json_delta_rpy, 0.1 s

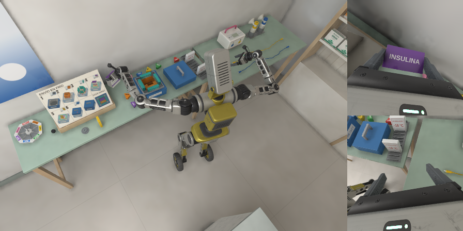R 411 -371 236, 51 44 -74, 65 -76 0, 107. L 583 632 161, 52 41 -74, 62 -78 0, 97. Base. Camera -578 619 1509, 43 -22 -87, -32 -94 8

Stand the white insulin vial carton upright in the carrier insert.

{"left": {"position": {"x": -2.2, "y": -5.3, "z": 19.3}, "rotation": {"roll": 0.4, "pitch": -0.1, "yaw": -1.0}, "grip": 0.79}}
